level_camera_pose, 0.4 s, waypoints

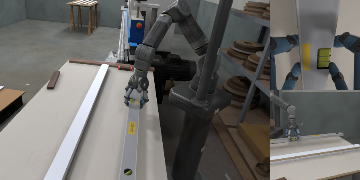R 49 530 936, -9 100 0, -70 -6 72, 65, tips 0 -41 146, 42 4 146, 4 40 146, -40 -4 145. Camera 610, 4 44 90, 100 -9 0
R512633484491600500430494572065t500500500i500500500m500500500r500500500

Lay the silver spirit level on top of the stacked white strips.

R500628486491600500431494572050t500522493i471480488m488471488r525517490
